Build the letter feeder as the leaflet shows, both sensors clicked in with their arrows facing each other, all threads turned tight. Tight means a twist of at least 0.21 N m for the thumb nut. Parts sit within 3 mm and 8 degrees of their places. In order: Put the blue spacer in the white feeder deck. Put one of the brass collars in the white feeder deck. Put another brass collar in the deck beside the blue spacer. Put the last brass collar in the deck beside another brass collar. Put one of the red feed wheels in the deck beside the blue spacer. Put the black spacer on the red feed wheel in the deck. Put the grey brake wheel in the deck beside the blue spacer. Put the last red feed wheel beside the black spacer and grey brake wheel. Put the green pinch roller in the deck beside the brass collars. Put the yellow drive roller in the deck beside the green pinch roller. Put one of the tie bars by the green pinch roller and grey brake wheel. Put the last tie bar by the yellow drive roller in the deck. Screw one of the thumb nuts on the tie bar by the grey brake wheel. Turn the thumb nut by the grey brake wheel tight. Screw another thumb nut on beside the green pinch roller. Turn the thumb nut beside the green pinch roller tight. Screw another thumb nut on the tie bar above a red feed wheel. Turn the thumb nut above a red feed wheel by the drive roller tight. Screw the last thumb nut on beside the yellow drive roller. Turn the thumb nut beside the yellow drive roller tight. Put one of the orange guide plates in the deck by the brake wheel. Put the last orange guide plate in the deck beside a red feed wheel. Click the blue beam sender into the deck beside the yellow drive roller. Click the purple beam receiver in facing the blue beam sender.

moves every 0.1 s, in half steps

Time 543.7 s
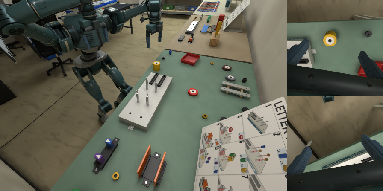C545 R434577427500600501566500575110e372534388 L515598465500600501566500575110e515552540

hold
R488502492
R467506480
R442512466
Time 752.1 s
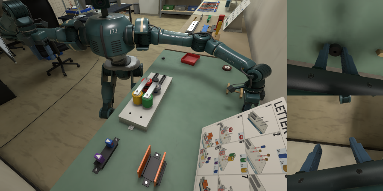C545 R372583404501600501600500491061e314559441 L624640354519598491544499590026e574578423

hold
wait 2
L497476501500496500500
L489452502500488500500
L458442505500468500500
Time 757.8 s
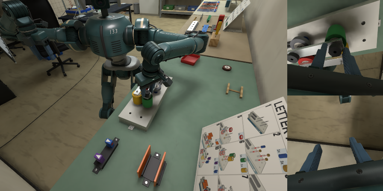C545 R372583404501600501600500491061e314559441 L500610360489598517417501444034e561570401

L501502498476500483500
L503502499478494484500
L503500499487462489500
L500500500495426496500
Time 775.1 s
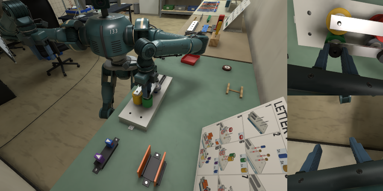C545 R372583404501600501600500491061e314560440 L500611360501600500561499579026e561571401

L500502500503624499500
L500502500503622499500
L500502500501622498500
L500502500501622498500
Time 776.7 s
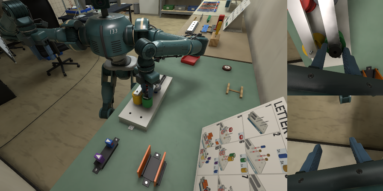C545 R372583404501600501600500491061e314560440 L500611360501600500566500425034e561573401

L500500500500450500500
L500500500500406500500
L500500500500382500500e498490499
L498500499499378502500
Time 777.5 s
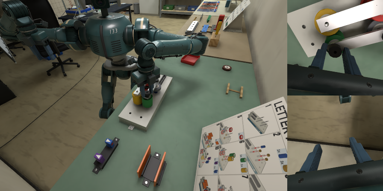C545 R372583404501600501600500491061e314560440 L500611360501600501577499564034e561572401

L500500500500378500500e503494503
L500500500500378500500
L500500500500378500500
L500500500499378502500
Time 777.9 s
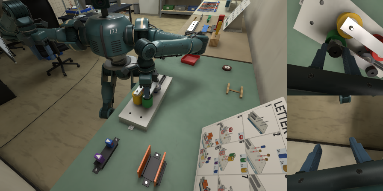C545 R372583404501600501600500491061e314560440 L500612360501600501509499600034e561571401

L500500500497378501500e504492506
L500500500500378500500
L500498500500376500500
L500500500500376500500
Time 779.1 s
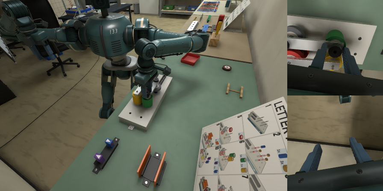C545 R372583404501600501600500491061e314560440 L500612360500600501455501411034e561569402

L500500500500378500500
L500500500500384500500
L500500500500426500500
hold
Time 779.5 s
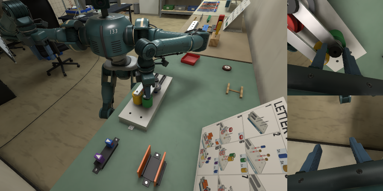C545 R372583404501600501600500491061e314560440 L500612360500600501519501402034e561568402

L500500500500496500500
hold
hold
L500500500500500500486
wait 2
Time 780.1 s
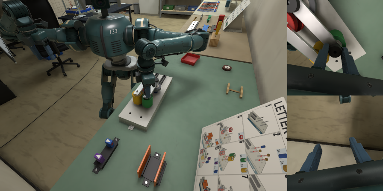C545 R372583404501600501600500491061e314560440 L500612360500600501520501402027e561568402

hold
L500500500500510500500
L500500500500550500493
L500500500500594500504
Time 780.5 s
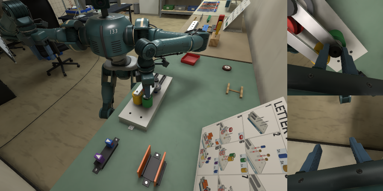C545 R372583404501600501600500491061e314560440 L500612360500600501513501401026e561568402

L500500500500616500500e500500500
L500500500500620500500
L500500500500622500500
L500500500501624498500
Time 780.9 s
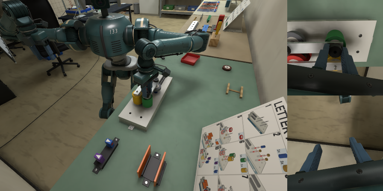C545 R372583404501600501600500491061e314560440 L500612360500600501427501431026e561569402

L500500500501622498500
L500500500500620500500e500500500
L500500500500622500500
L500500500500624500500
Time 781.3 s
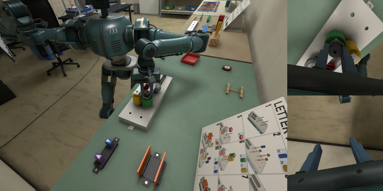C545 R372583404501600501600500491061e314560440 L500612360500600501400500501026e561570402

L500500500500622500500
L500500500498622499500e498500499
L500500500498622499500
L500500500500622500500
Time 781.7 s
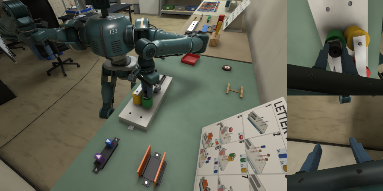C545 R372583404501600501600500491061e314560440 L500612360500600500447500585026e562570402

L500500500501622498500
L500500500499622497500e500498500
L500500500500622500500
L500500500500622500500
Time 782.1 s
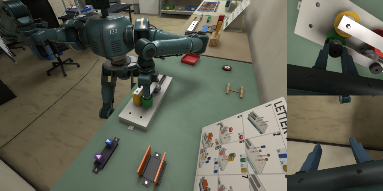C545 R372583404501600501600500491061e314560440 L500612360500600500532500595026e561571401

L500500500500624500500
L500500500500622500500
L500500500500622500500
L500500500501622498500e500496500
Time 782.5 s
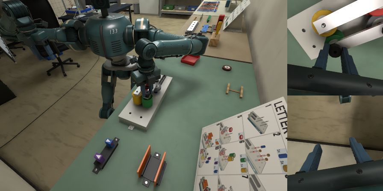C545 R372583404501600501600500491061e314560440 L500612360500600500594500535026e561573401

L500500500501624498500
L500500500501622498500
L500500500501622498500
L500500500500614500500
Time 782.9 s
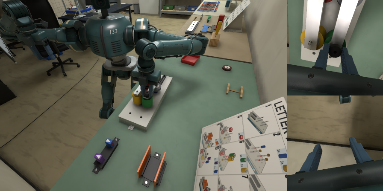C545 R372583404501600501600500491061e314560440 L500612360500600501586500450026e561573401

L500500500500574500500
hold
hold
L500500500498500499500
hold
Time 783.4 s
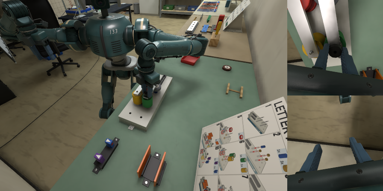C545 R372583404501600501600500491061e314560440 L500612360500600501566501425026e561573401

hold
L500500500500500500510
L500500500500500500508
hold
hold
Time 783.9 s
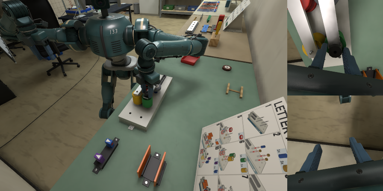C545 R372583404501600501600500491061e314560440 L500612360500600501566501425034e561573401

L501500498498492499500
L501500498498454499500
L500500500500412500500e503492503
L500500500500390500500
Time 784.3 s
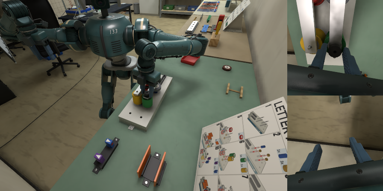C545 R372583404501600501600500491061e314560440 L500612360500600500586500449034e561573401

L502500501500386500500
L500500500500382500500
L500498500500384500500
L500498500499384502500e501494503
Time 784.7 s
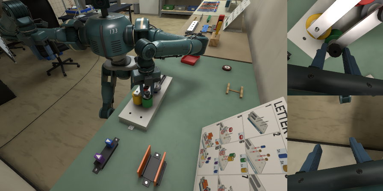C545 R372583404500600501600500491061e314560440 L501612360501600500595499530034e561572401

L500500500499384502500
L500500500500384500500
L500500500500384500500
L500500500500384500500e503494503
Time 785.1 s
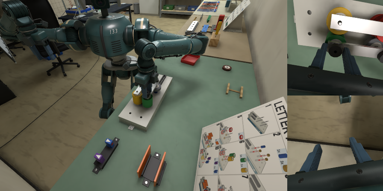C545 R372583404501600501600500491061e314560440 L501612360501600501541499591034e561572401

L500500500499386502500
L500500500497386501500
L500500500500386500500
L500500500500384500500
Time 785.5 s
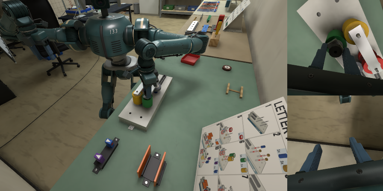C545 R372583404501600501600500491061e314560440 L501612360501600500461500592034e561571401

L500500500500384500500e503492503
L500500500500386500500
L500500500500384500500
L500500500500384500500
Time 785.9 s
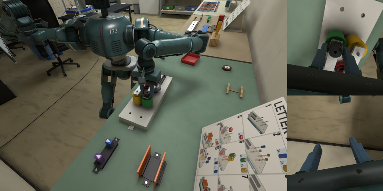C545 R372583404500600501600500491061e314560440 L501612360501600501405500532034e561570401

L500500500498394499500
L500500500498432499500
hold
L500500500500496500500
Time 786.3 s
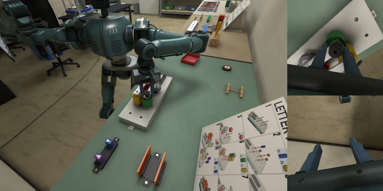C545 R372583404501600501600500491061e314560440 L501612360501600500402501481034e561570401

hold
L500500500500500500466
hold
hold
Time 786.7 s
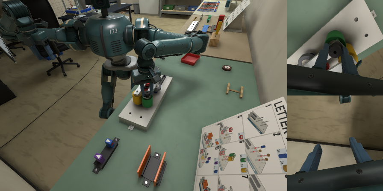C545 R372583404501600501600500491061e314560440 L500612360501600500402501481026e561570401

hold
L500500500500508500500
L500500500500548500500e501494503
L500500500500592500500
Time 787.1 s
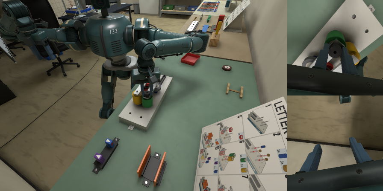C545 R372583404501600501600500491061e314560440 L500612360501600500400501504026e561569401

L500500500500614500500
L500500500500618500500
L500500500500618500500
L502500501500620500500
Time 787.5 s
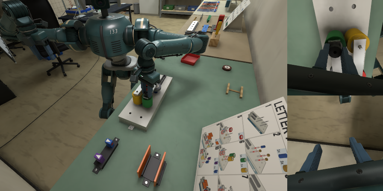C545 R372583404501600501600500491061e314560440 L500612360500600500429500571026e561571401

L502500501500618500500e501496503
L502500501500618500500
L502500501500620500500
L502500501498618499500
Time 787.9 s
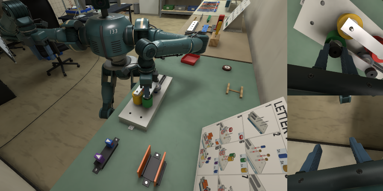C545 R372583404501600501600500491061e314560440 L500612360499600501518500598026e562571402

L503500499498600499500
L503500499498580499500
L501500498498562499500
L501500498498550499500
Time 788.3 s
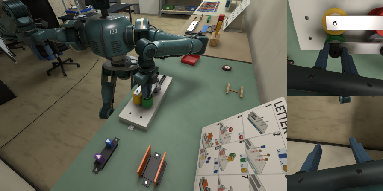C545 R372583404501600501600500491061e314560440 L500612360499600501566500575026e561572401

L501500498498538499500
L501500498498528499500
L501500498498518499500
hold
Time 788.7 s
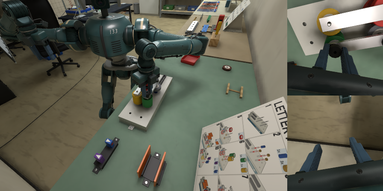C545 R372583404501600501600500491061e314560440 L500612360500600501577500563026e561572401

hold
L501500498500502500511
hold
hold
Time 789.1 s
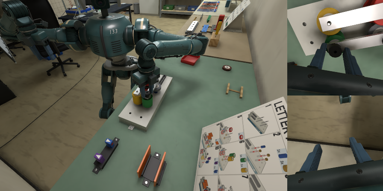C545 R372583404501600501600500491061e314560440 L500612360500600501578500562037e561572401

hold
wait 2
L500484500
L499464502e498478499
L501446503e493472496
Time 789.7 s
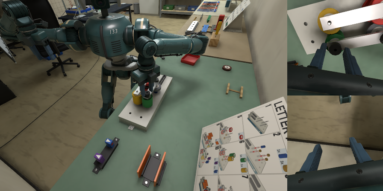C545 R372583404500600501600500491061e314560440 L500608360500600501578500562037e561571401

L502436501
L500442500
L498450499e491474495
L499466502e496474501
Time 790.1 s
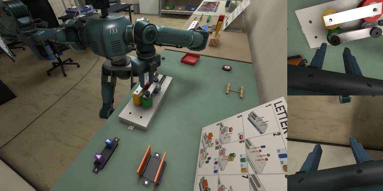C545 R372583404500600501600500491061e314560440 L500596360499600501578500562037e560566400

L502478501e497482501
L500490500e499488502
Le501494503
hold
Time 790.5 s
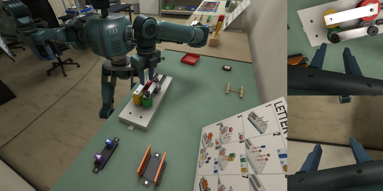C545 R372583404501600501600500491061e314560440 L500593360500600501578500562037e559562400

hold
hold
B501499504
B502498512
B503496521
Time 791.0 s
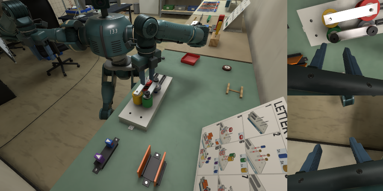C545 R373583403501600501600500492061e314560438 L501593361500600501577500563037e560563402

B504494530
B505492537
L500500500 B507491545
B508490553
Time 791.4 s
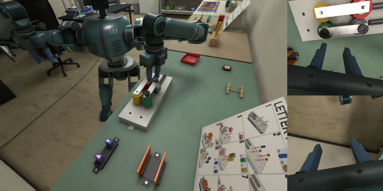C545 R377583394500600501600500502061e315560423 L509593365499600501570500571037e563563412

B509488559
B510487566
B511486571
B511486575
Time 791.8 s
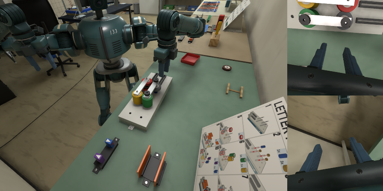C545 R386583378500600501598500521061e321560395 L522593375499600501556500583037e566563431

B512485578
B512484581
B513484584
B513483586
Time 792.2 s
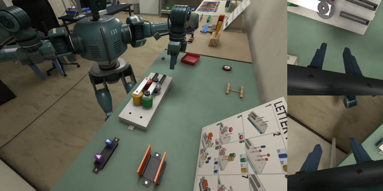C545 R402583362500600501590499544061e334560363 L535593391499600500535500594037e564563456

B513483585
B513484584
B513485583
B513485580
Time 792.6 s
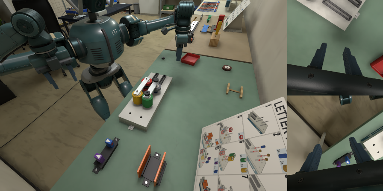C545 R423583350500600501576500565061e357560334 L544593411499600500510500599037e557563481

B512485577
B511485573
B510486569
B509488563
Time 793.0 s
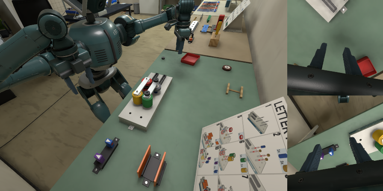C545 R443583343500600501561500580061e382560313 L548593429499600500488500599037e545563500

B508490555
B507491548
B506492541
B505493533
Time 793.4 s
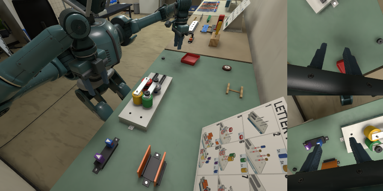C545 R457583342500600501548500588061e401560303 L548593442499600500474500597037e535563512

B504495524
B502496516
B501498508
hold
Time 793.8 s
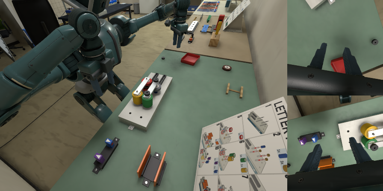C545 R462583341500600501544500590061e408560300 L548593446499600500469500595037e531563515

hold
L498504506500484500507
L496510513500466500500
L495516521500450500500
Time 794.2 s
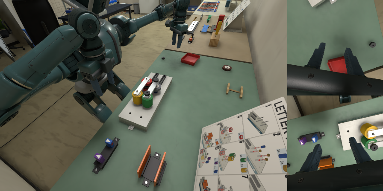C545 R462583341500600501544500590061e408560300 L547594447499600500458500591044e530563516

L495518526500436500500
L493520527500430500500
L493520527500430500500
L493520527500430500500
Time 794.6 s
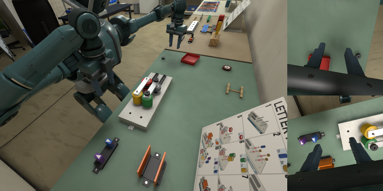C545 R462583341500600501544500590061e408560300 L546598453500600500421500561044e527565522

L492520529500430500500
L492520529500430500500e478502528
L493520527500430500500
L493518527500430500500
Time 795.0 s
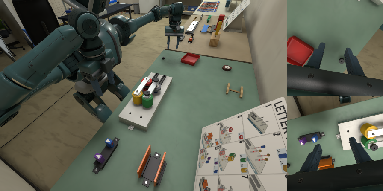C545 R462583341500600501544500590061e408560300 L545602458500600500402500521044e523566528

L493520527499430502500
L495520528500430500500
L495520528500430500500
L493520527500430500500
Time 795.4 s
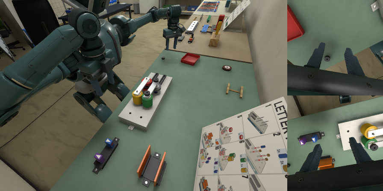C545 R462583341500600501544499590061e408560300 L543607465500600500407500464044e518569533

L492520529500430500500
L492520529500430500500
L493520527500432500500
L493520527500430500500
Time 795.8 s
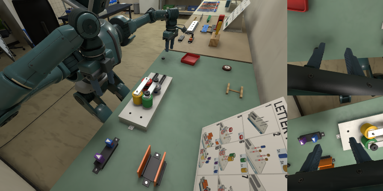C545 R462583341500600501544500590061e408560300 L541611471500600500436500423044e513572538

L493520527500430500500
L493518527500430500500
L493518527500430500500
L492520529500430500500
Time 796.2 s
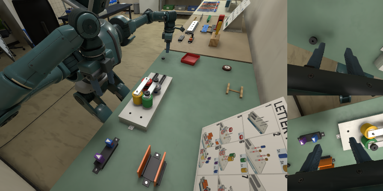C545 R462583341500600501544500590061e408560300 L540615476500600501483500402044e507574542

L493520527500432500500
L493520527500430500500
L493520527500430500500
L492520529500430500500
